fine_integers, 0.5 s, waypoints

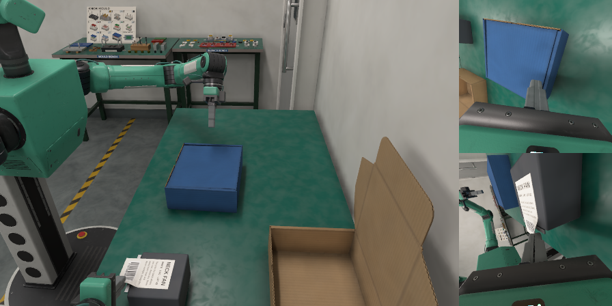R 498 -476 88, -4 88 -46, 2 -46 -89, 0. L 607 124 162, 0 -50 -87, -1 87 -50, 0. Base. Camera 782 -897 687, -9 84 -53, 99 10 -1
49782,-47565,8843,-20538,-442,324,12,60710,12384,16155,-109,30330,-8078,0,0,0,0

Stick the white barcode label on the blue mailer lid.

50889,-47547,14893,-20590,-387,328,0,60716,12364,16166,-109,30331,-8083,0,10,2,-2
